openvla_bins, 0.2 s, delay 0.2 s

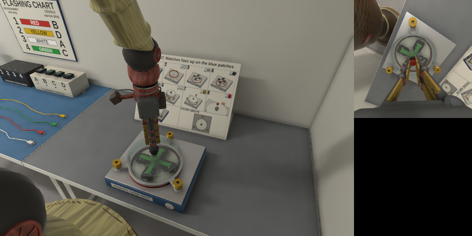R -74 72 658, 2 79 61, -17 -60 78, 15. Base. Camera 1393, -3 -79 -61

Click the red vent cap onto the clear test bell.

129 131 130 128 128 128 0 128 128 128
